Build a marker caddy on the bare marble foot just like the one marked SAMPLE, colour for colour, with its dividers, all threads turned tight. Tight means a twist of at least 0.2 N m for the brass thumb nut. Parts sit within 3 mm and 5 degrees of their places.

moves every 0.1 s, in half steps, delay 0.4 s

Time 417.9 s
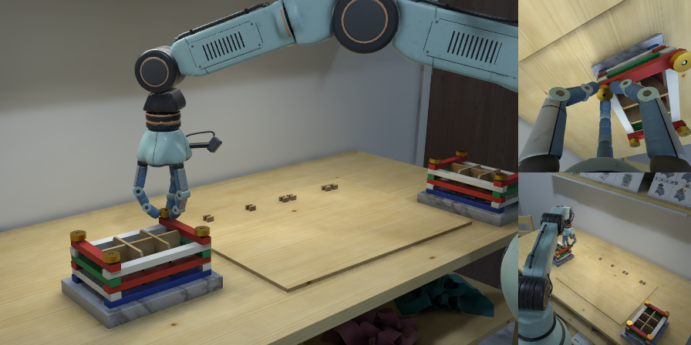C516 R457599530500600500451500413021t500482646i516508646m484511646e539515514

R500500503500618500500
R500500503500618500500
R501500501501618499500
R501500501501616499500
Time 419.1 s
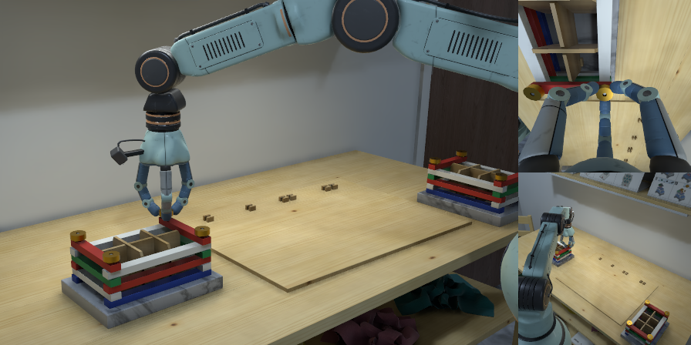C516 R456599530500600500494500600021t500482646i516508646m484510646e539515514

R503500500501618499500
R501500499500610500500
R501498499500570500500i490495495m512494494
R500498500500524500500
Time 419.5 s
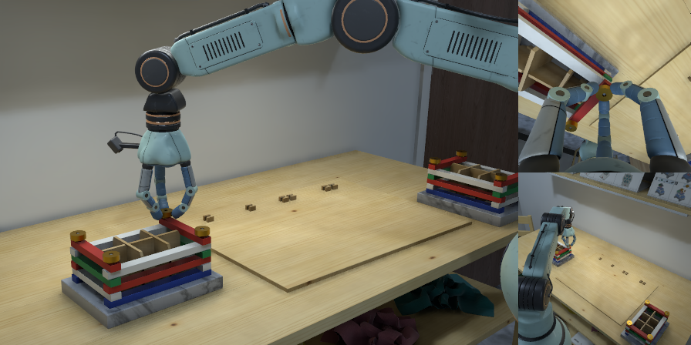C516 R456599530499600500574501568021t500482646i515510645m483509646e539515514

R500500500
hold
R501498499500498500500t500507497i493496497m509495496
R501498499500488500500t500502499i498499499m503498499
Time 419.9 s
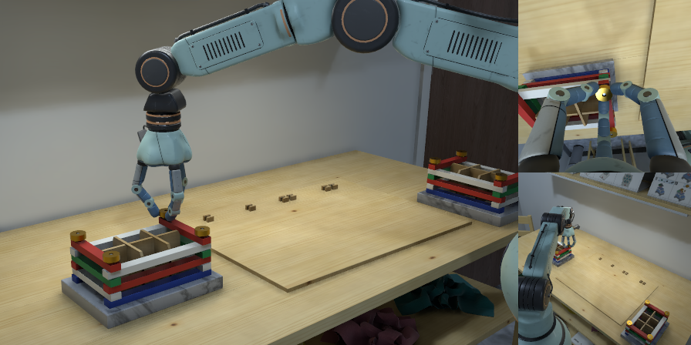C516 R457599530500600500600500501021t500482646i515510645m483508646e539515514

R501498499500472500500t500499500i501501500m499501500
R503496497500436500500t500497500i503502500m497502500
R503496497500400500500t500496500i504502500m496503500
R501498499500384497500m497502500
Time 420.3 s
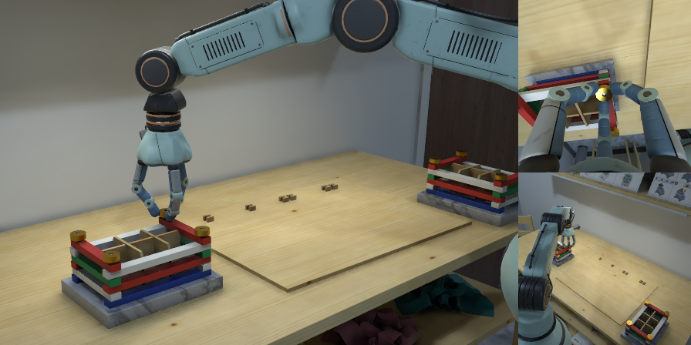C516 R456599530499600500600501500021t500482646i515509646m483509646e539515514

R500502500500384497500
R499502501500384500500t500498500m499501500
R500500500499382501500i501500500
R500498500497382500500i502500500m499501500
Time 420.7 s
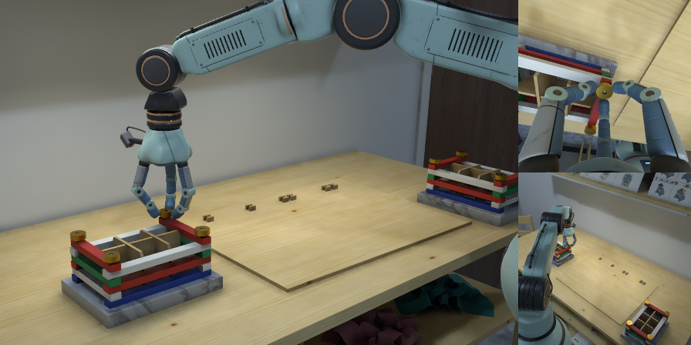C516 R457598530500600500584500554028t500478646i518512646m480510646e539514514

R500500500499382499500
R500500500500382500500
R500500500500382500500i501500501m500501500
R500500500499384499500
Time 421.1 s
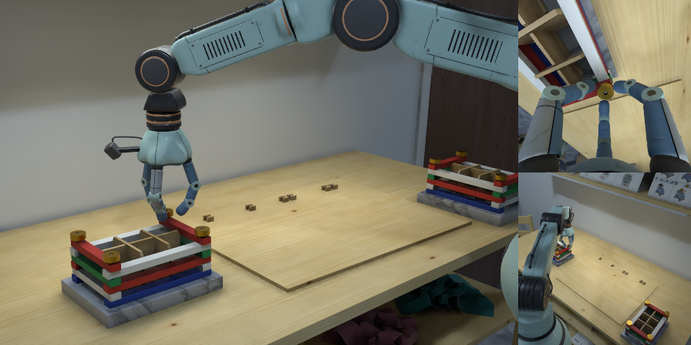C516 R457599530500600500510500599032t500476646i520512646m479511646e539515513

R500500500499382499500
R499500501499384499500
R500500500499382499500
R500500500497382500500
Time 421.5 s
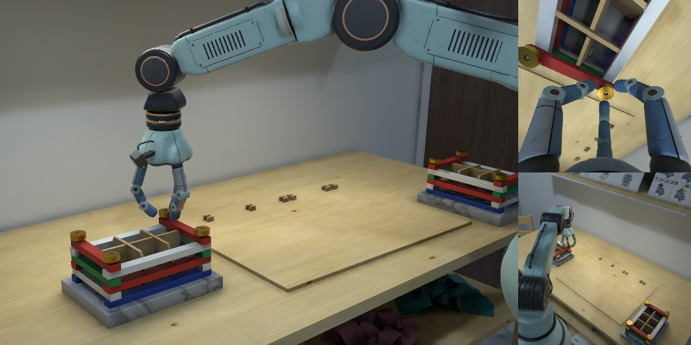C516 R457599530500600500421500562034t500475646i522512647m478512646e539515513

R500500500499382501500
R500500500500382500500
R500500500500382500500
R500500500500380500500
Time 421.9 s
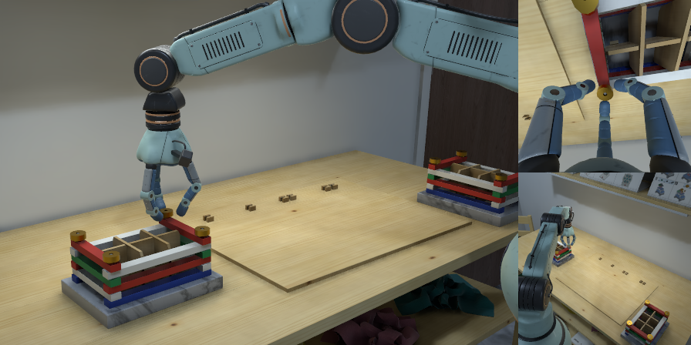C516 R457599530501600500401501488034t500475646i522512647m478513646e539516513

R500500500500382500500
R500500500499382499500
R500500500499382499500
R500500500500380500500
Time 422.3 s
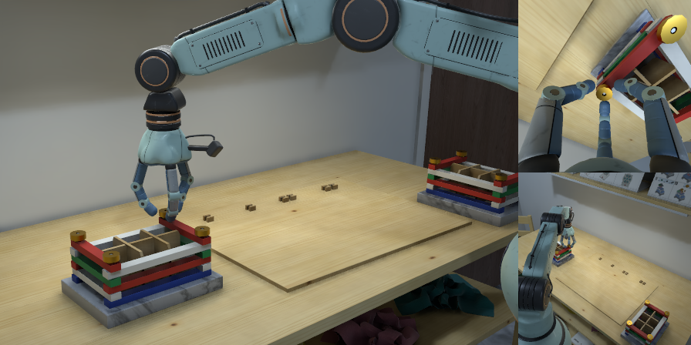C516 R457599530500600500447500415034t500475646i522512647m478513646e539515513

R501500499500382500500
R500500500499384499500
R500500500499392499500
R500500500499432501500
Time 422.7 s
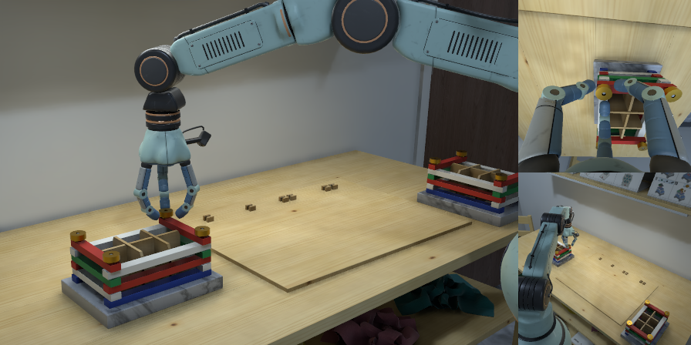C516 R457599530500600500534500406034t500475646i522512647m478513646e539515513

hold
R500500500500496500500
hold
hold
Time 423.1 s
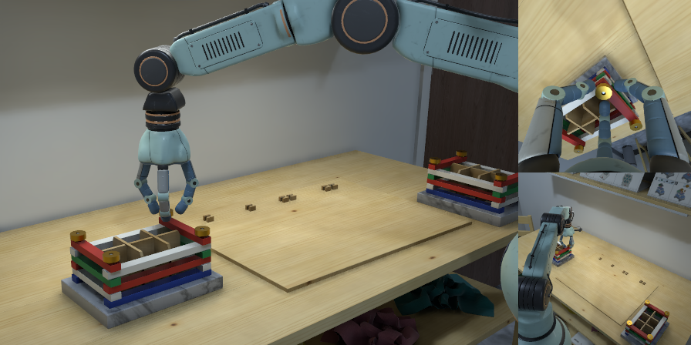C516 R457599530501600500592499460034t500475646i522512647m478513646e539516513

R500500500500502500500t500505500i495498500m504498500
R500500500500504500500
R499500501500506500500i495497500m504498500
R499500501500514500500t500499500i495497500m504497500
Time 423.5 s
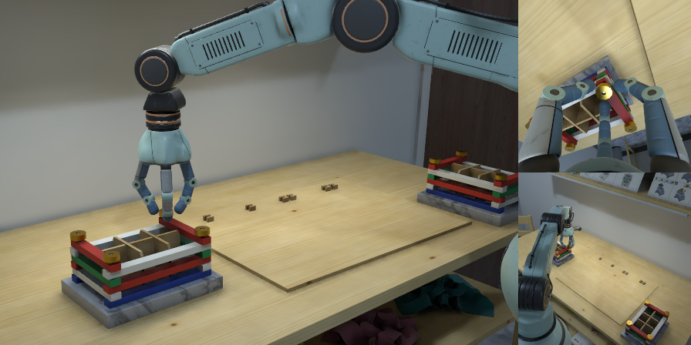C516 R457599530500600500594500465034t500475646i522512647m478513646e539515513

R500502503500528500500t500499500m504497500
R500500500501564501500t500501500i499499499m502499500
R500500500501598501500t500505499i495497497m503498498
R500500500500614500500t500508497i490495495m508495495
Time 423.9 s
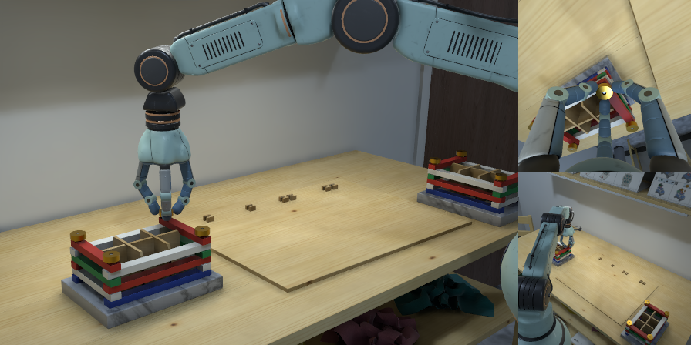C516 R457599530500600500591500459024t500479647i517510647m482510646e539516513

R499500501500618500500t500510496i487493493m511492493
R499500501500616500500m511492494
R500500500501616501500
R500500500501618501500i487495494
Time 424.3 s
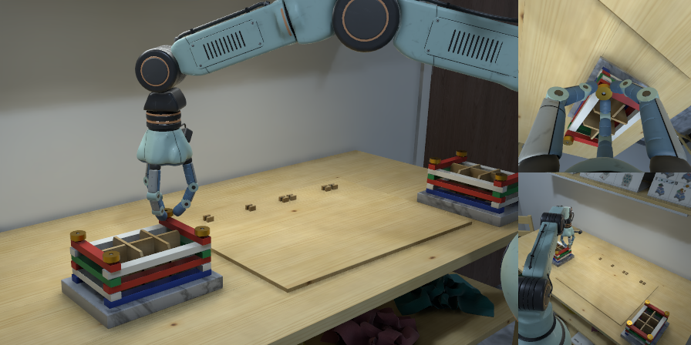C516 R457599530500600500557500418022t500480647i516508646m484511647e539515513

R499500501500618500500
R499500501500618500500
R499500501500616500500
R501500501500618500500
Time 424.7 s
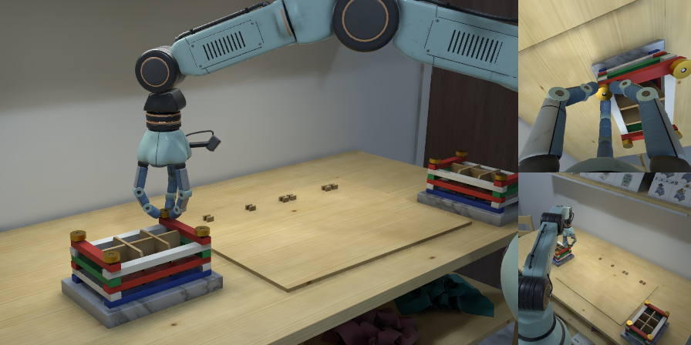C516 R457599530499600500472500404020t500482646i515508646m485511646e539515513

R501500501500618500500
R501500501500618500500
R501500501500618500500
R501500501500618500500
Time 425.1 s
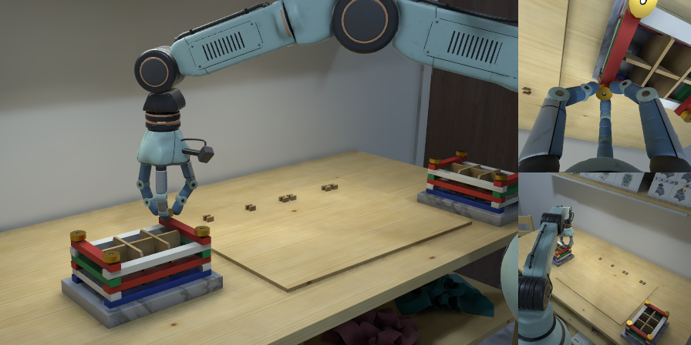C516 R456599530500600500404500473020t500482646i515508646m485511646e539515513

R501500501503616500500
R501500501503616500500
R501500501500618500500
R503500500500618500500
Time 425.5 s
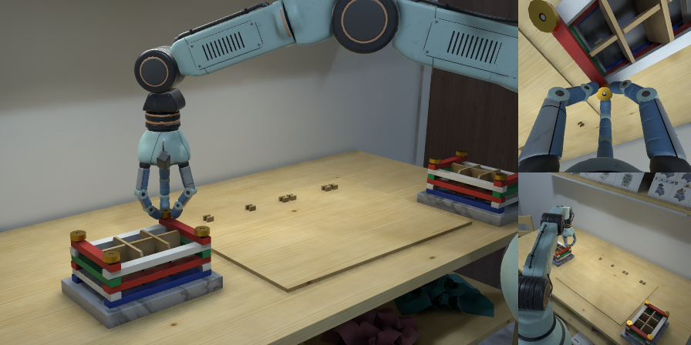C516 R456599530500600500413500549020t500482646i515508646m485511646e539515514

R503500500500618500500
R503500500501618501500
R501500499501616501500
R501500499500616500500i487496494m509492495
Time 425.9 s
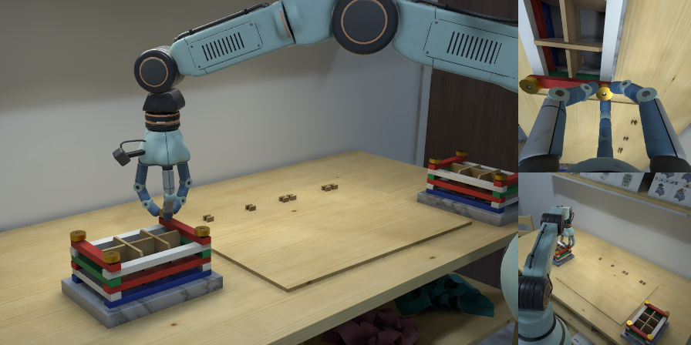C516 R456599530500600500494500600020t500481646i516508646m485511646e539516514

R501500499500618500500
R501500499500620500500
R501500499500610500500
R500500500500566500500
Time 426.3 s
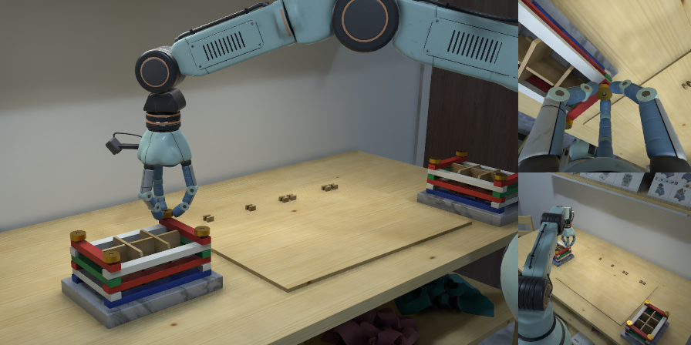C516 R456599530500600500574500568020t500481646i515508646m485510646e539515514

R500500500501522499500
Rt500507497i489497496m508494496
R499500499500500500500t500506498i491498497m507495497
R501500499500498500500t500504498i493498497m505497497
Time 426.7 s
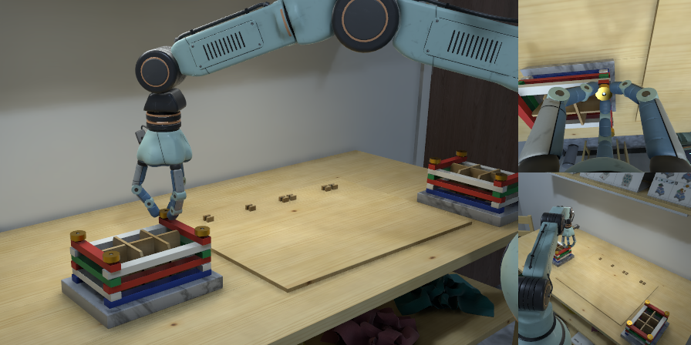C516 R457599530500600500600500503020t500481646i515508646m485510646e539515514

R501500499500490500500t500501499i498499499m502498499
R500500497500472500500t500499500i501500500m499500500
R500500497500436500500t500497500i503501500m497501500
R500500497497400500500t500496500i504502500m496503500
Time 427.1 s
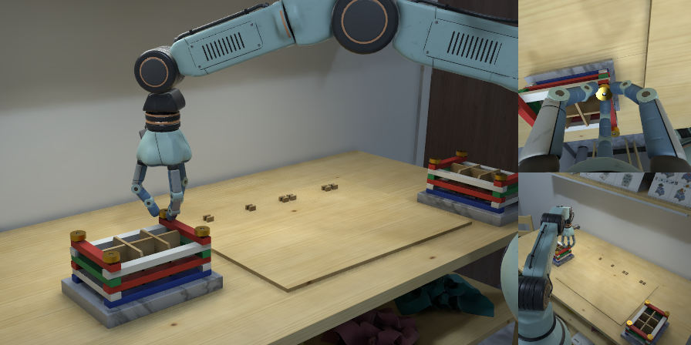C516 R457599530500600500600500499021t500482646i515509647m484510646e539516513

R499500499497386500500i503501499
R499500501500382500500
R500500500500382500500
R500498500500382500500i502501500
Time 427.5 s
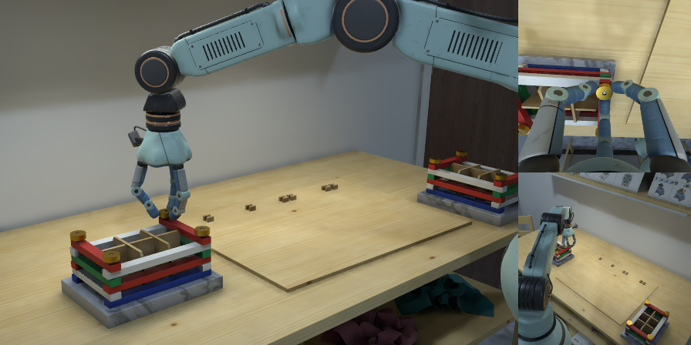C516 R457599530500600500594500534026t500479646i518511647m482510646e539515513

R500498500500384500500t500499500m499500500
R500500500499382499500
R500500500499384499500
R501500501499382501500
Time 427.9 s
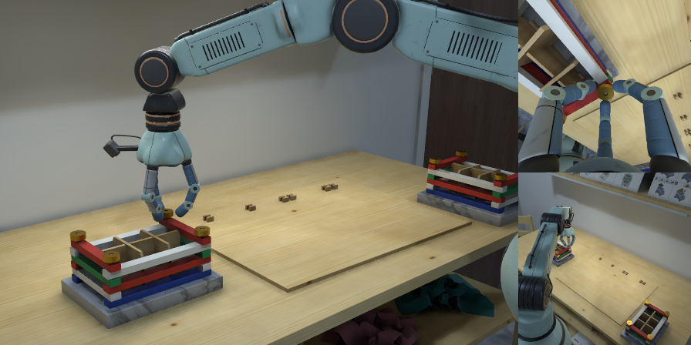C516 R457599530500600500533500594031t500476646i520511646m480513646e539515513

R501500501499380501500
R500500500500382500500
R500502500501382499500
R500500500500384500500
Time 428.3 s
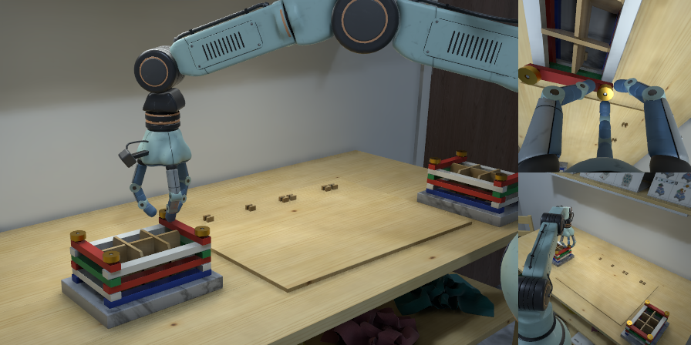C516 R456599530500600500447500585033t500476646i521512646m479513646e539515513

R500500500499384499500
R500500500499384499500
R500500500500380500500
R500500500500380500500
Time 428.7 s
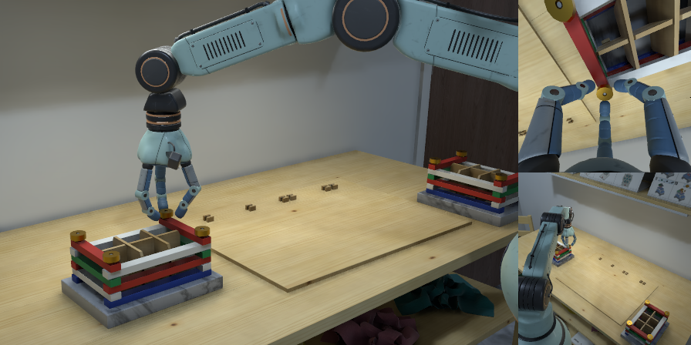C516 R457599530499600500401499510033t500475646i521512646m479513646e539515513

R500500500500382500500
R500500500500382500500
R500500500500384500500
R499500499500382500500
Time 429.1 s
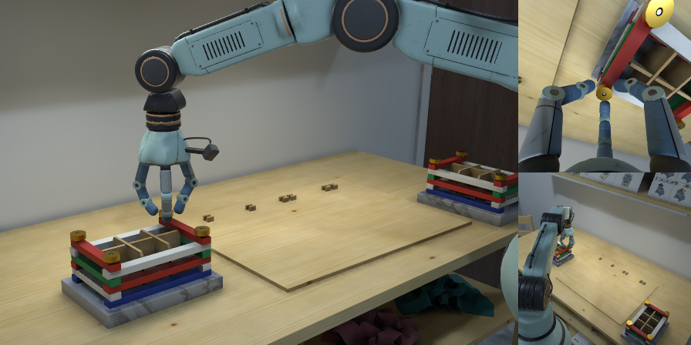C516 R457599530500600500438500421033t500475646i521512646m479513646e539515514

R500500500500380500500
R500500500500380500500
R500500500500382500500
R500500500500390500500
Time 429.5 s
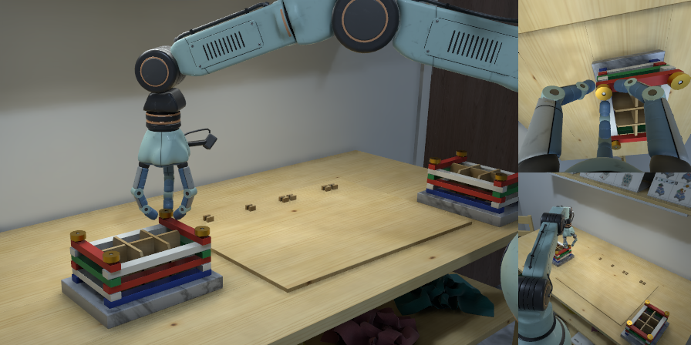C516 R457599530500600500522500402033t500475646i521512646m479513646e539515513

R500500500500432500500
R500500500500476500500
hold
hold
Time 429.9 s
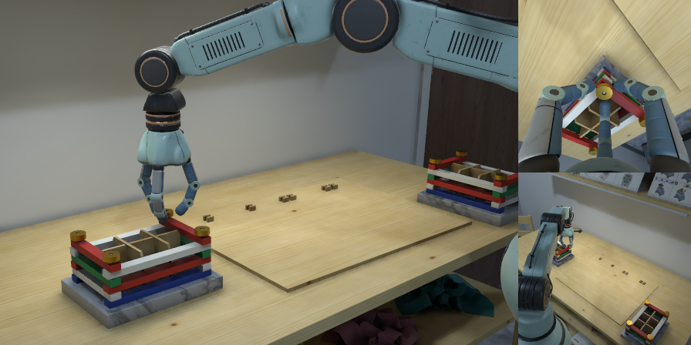C516 R457599530500600500589500454033t500475646i521512646m479513646e539515513

Rt500505500i496498500m504497500
R500500500500502500500t500502500i499499500m501499500
R499500501500506500500t500507497i491495496m509494496
R499500501500514500500t500504500i496498500m504498500
R500500500500528500500t500503501i497499501m503498501
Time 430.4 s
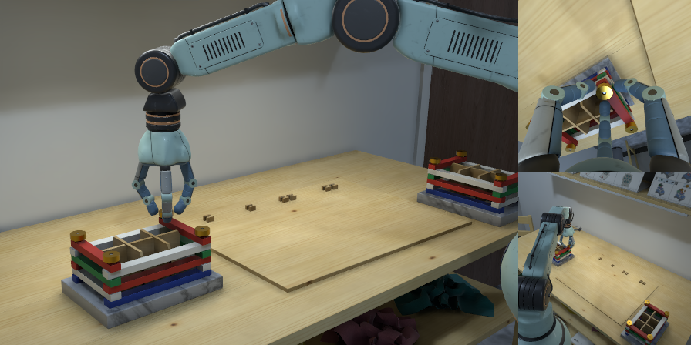C516 R457599530500600500593500464033t500476646i521512646m479513646e539515513

R500500500500562500500t500501500i498499500m501499500
R500502500500592500500t500508495i488493493m511493493
R500502500500608500500t500515491i479489486m519488486
R500500500500610500500t500516492i479489487m520488487
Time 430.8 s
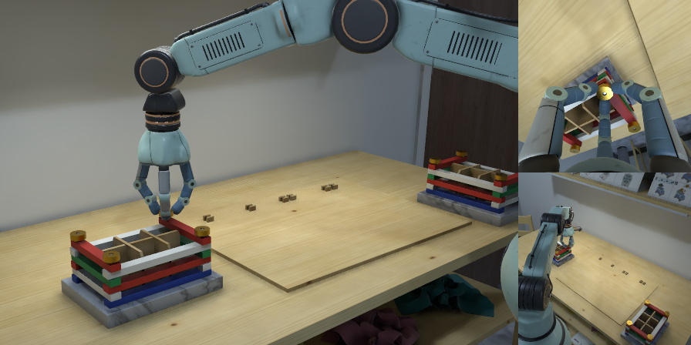C516 R456599530500600500590500457023t500481646i517510646m484510645e539516513

R500498500500610500500t500515493
R500498500500610500500m518489489
R500498500500610500500
R500498500500610500500
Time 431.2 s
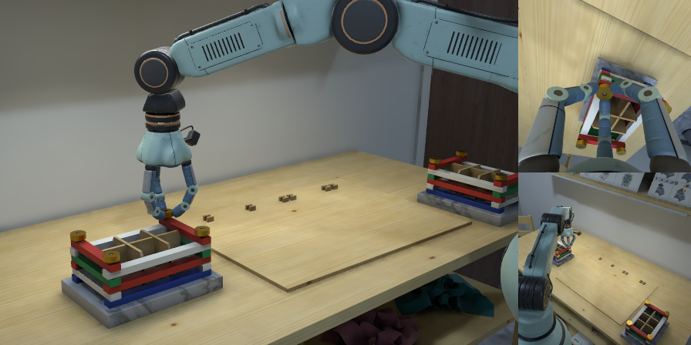C516 R456599530500600500541500409020t500482645i516508645m485509644e539516513

R500498500500610500500
R500498500500612500500
R500498500500612500500
R501500499500606500500
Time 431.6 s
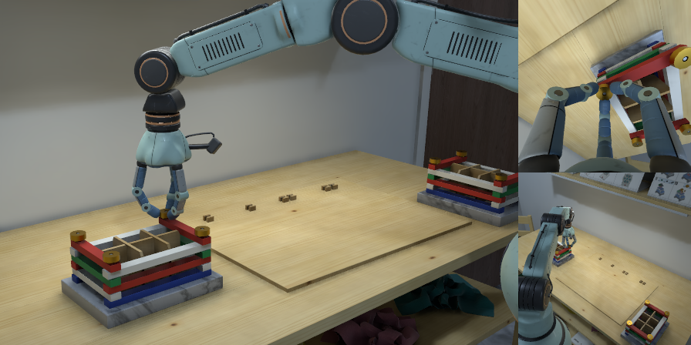C516 R456599530500600500460500409019t500482645i516508645m485509644e539516514

R501498499500586500500
R500498500500562500500
R500498500500554500500
R500498500500550500500
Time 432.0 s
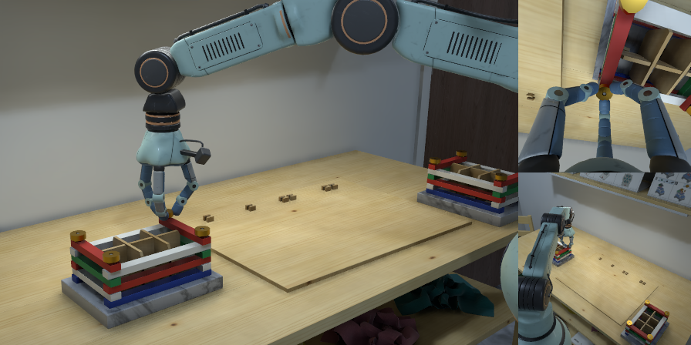C516 R456599530500600500405500469019t500482645i516508645m485509644e539516514

R500498500500550500500
R501498499500550500500
R501498499500550500500
R500498500500550500500
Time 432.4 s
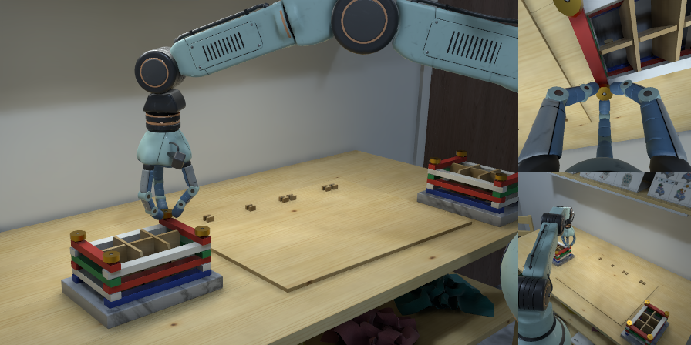C516 R456599530500600500402500518019t500482645i515509645m485509645e539516514

R500498500500550500500
R500498500500550500500
R500498500500550500500
R501498499500550500500
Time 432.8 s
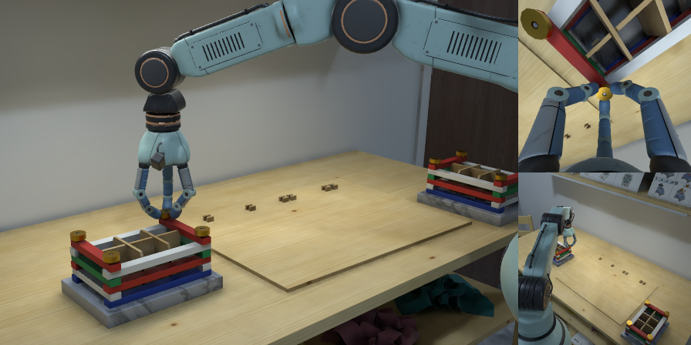C516 R456599530500600499415500553019t500482645i515509645m485509645e539516514

R501498499500550500500
R500498500500550500500
R500498500501550499500
R500498500501550499500
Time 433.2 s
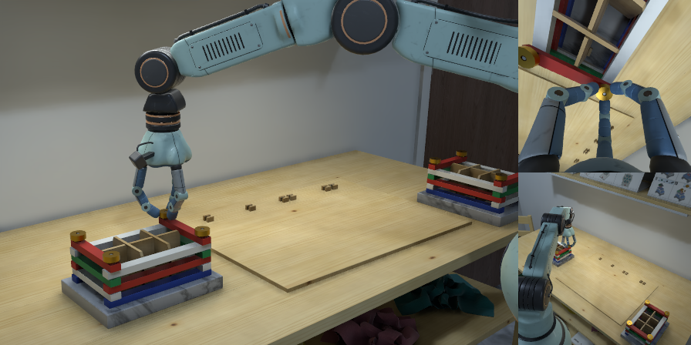C516 R456599530500600499441500581019t500482645i515509645m485509645e539516514

R500498500500550500500
R500498500500552500500
R500498500501552501500
R500498500501550501500
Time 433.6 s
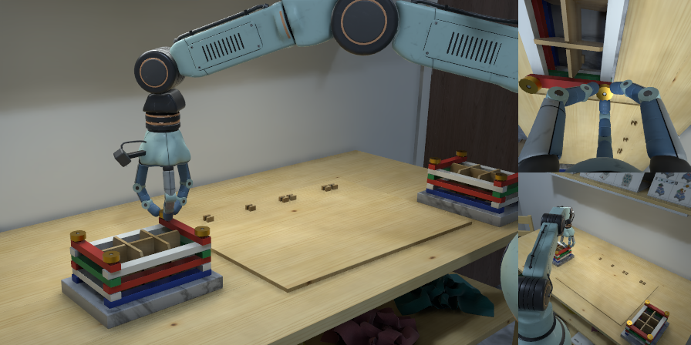C516 R456599530500600500476500597019t500482645i516508645m485509645e539516514

R500498500500550500500
R500498500500548500500t500514492i479491488m517487488
R499498499500536500500
R499498499500524500500
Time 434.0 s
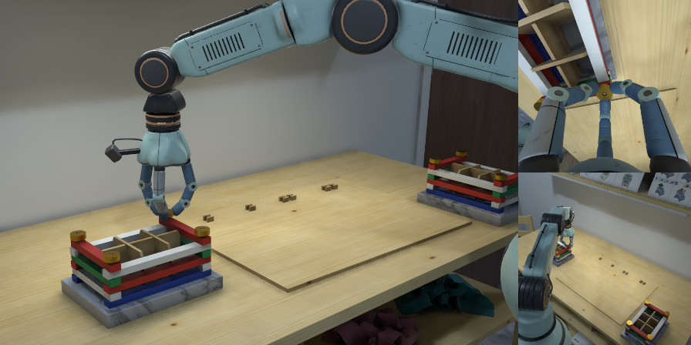C516 R457599530500600500515500599019t500482645i516508645m485510645e539516514

R500500500500498500500
Rt500514493i479493488m516485489
hold
hold
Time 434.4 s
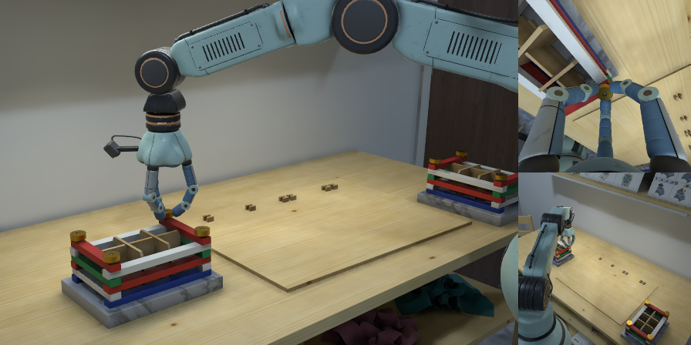C516 R457599530500600499544501590020t500482645i516507645m486510645e539516514

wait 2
R500500500500508500500
R500500500500518500500
R500500500500522500500
R500500500500524500500
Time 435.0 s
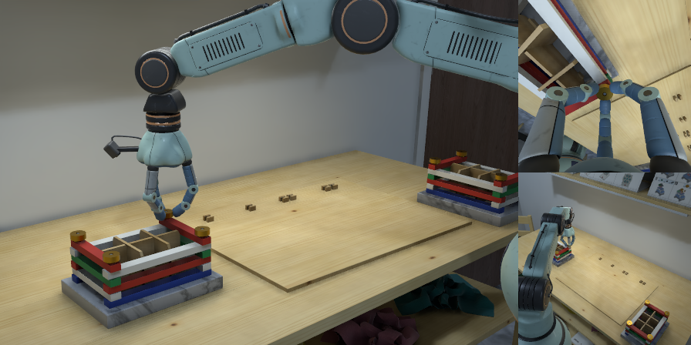C516 R457599530500600500541500591020t500482645i516508645m485510645e539516514

R500498500500524500500i478493488m516485489
R500498500501524499500
R500500500501522499500
R500500500500522500500
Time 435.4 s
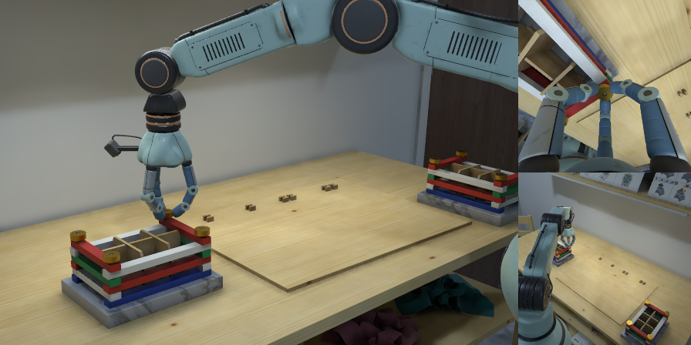C516 R457599530500600500550501587020t500482645i516508645m486510645e539516514

R500500500500524500500i478494488m515484489
R500500500500524500500
R501500499500518500500i477495488m515482488
R501500499500512500500
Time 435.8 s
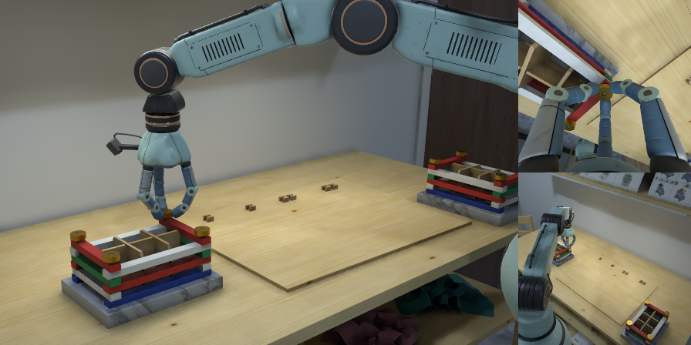C516 R457599530500600500564500577020t500482645i516508645m485510645e539516513

R501500499500508500500
R501500499500508500500
R499500499500508500500
R499500499500508500500
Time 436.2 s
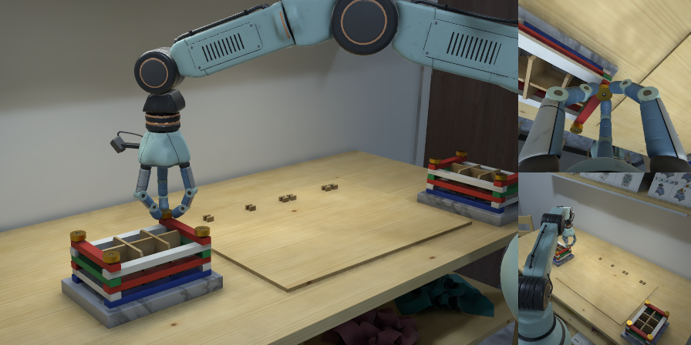C516 R457599530500600500576500566020t500482645i516507645m486511645e539516514

R500500500500514500500i481492488m515483488
R500500500500520500500
R500500500500522500500i481491488m517486488
R500498500500522500500
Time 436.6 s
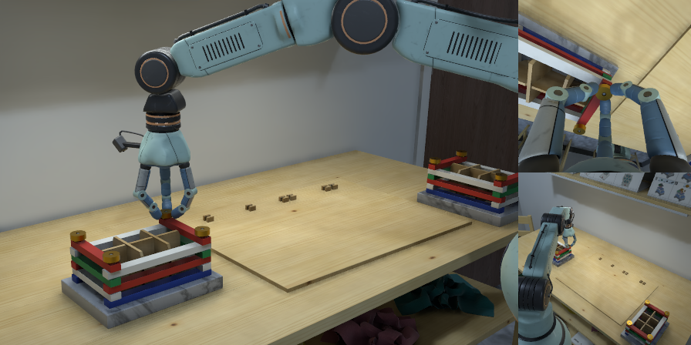C516 R457599530500600500579500561019t500482645i514510645m484507645e539516514

R500498500500524500500
R499500499500524500500
R499500499501518501500
R500500500501512501500
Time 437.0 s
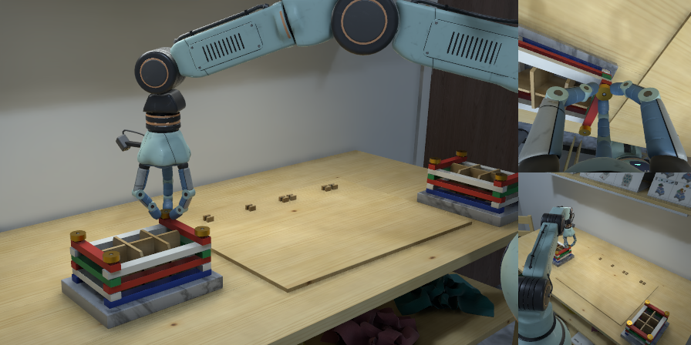C516 R457599530500600500586500552019t500482645i515509644m484507645e539516514

R500500500500510500500
R500498500500508500500i478495489
R500498500500508500500
R500500500500510500500
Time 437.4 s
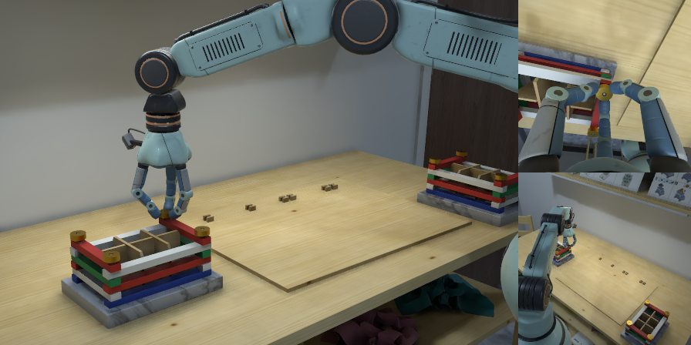C516 R457599530500600500593500538019t500482645i516508644m485509645e539516514

R500500500500510500500
R500500500501508499500
R500500500500500500500
hold
